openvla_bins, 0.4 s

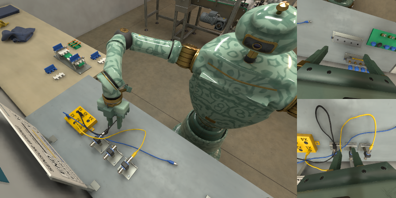R -139 104 594, -8 80 60, 94 27 -23, 31. L 286 280 306, 2 61 79, 79 48 -38, 110. Base. Camera 1531, -2 -61 -79

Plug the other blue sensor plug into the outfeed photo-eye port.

162 138 115 127 95 83 71 128 128 128 128 128 128 255 128 128 128
